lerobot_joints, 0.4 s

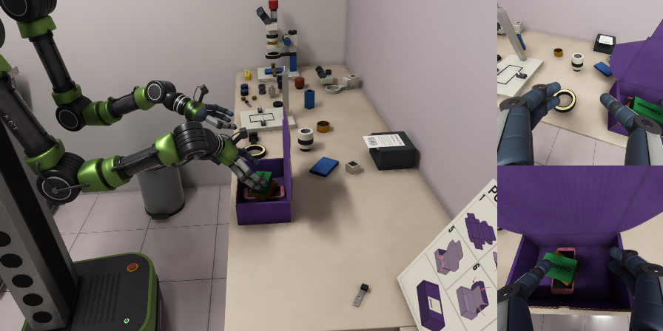R joints 8 8 101 45 -73 70, 666 -225 876, 70 -6 -71, -8 -100 0, 85, tips 0 -52 145, 12 51 147, -12 51 147. L joints -22 -1 111 25 -45 84, 623 22 925, 88 5 -47, 5 -100 0, 59, tips 0 39 145, 12 -37 147, -12 -37 147. Torso joints 582. Base. Camera 535 -1136 1482, 10 84 -53, 98 -16 -8
{"right_j1.pos": 8.4, "right_j2.pos": 8.1, "right_j3.pos": 101.2, "right_j4.pos": 45.0, "right_j5.pos": -73.0, "right_j6.pos": 70.5, "right_grip.pos": 68, "right_thumb_x.pos": 0.0, "right_thumb_y.pos": -51.7, "right_thumb_z.pos": 145.3, "right_index_x.pos": 11.5, "right_index_y.pos": 50.6, "right_index_z.pos": 146.8, "right_middle_x.pos": -11.5, "right_middle_y.pos": 50.8, "right_middle_z.pos": 146.7, "left_j1.pos": -22.1, "left_j2.pos": -0.7, "left_j3.pos": 110.8, "left_j4.pos": 24.6, "left_j5.pos": -44.9, "left_j6.pos": 84.4, "left_grip.pos": 46, "left_thumb_x.pos": 0.0, "left_thumb_y.pos": 38.6, "left_thumb_z.pos": 145.3, "left_index_x.pos": 11.5, "left_index_y.pos": -36.8, "left_index_z.pos": 146.8, "left_middle_x.pos": -11.5, "left_middle_y.pos": -37.4, "left_middle_z.pos": 146.6, "t1.pos": 581.8, "forward.pos": 0.0, "left.pos": 0.0, "turn_left.pos": 0.0}

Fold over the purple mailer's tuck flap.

{"right_j1.pos": 16.3, "right_j2.pos": 4.2, "right_j3.pos": 102.8, "right_j4.pos": 53.6, "right_j5.pos": -69.8, "right_j6.pos": 54.8, "right_grip.pos": 68, "right_thumb_x.pos": 0.0, "right_thumb_y.pos": -51.9, "right_thumb_z.pos": 145.2, "right_index_x.pos": 11.5, "right_index_y.pos": 50.4, "right_index_z.pos": 146.8, "right_middle_x.pos": -11.5, "right_middle_y.pos": 50.5, "right_middle_z.pos": 146.7, "left_j1.pos": -24.1, "left_j2.pos": 2.3, "left_j3.pos": 106.8, "left_j4.pos": 24.4, "left_j5.pos": -41.8, "left_j6.pos": 83.4, "left_grip.pos": 47, "left_thumb_x.pos": 0.0, "left_thumb_y.pos": 38.0, "left_thumb_z.pos": 145.3, "left_index_x.pos": 11.5, "left_index_y.pos": -37.1, "left_index_z.pos": 146.8, "left_middle_x.pos": -11.5, "left_middle_y.pos": -37.1, "left_middle_z.pos": 146.7, "t1.pos": 581.8, "forward.pos": 0.0, "left.pos": -0.1, "turn_left.pos": 0.0}
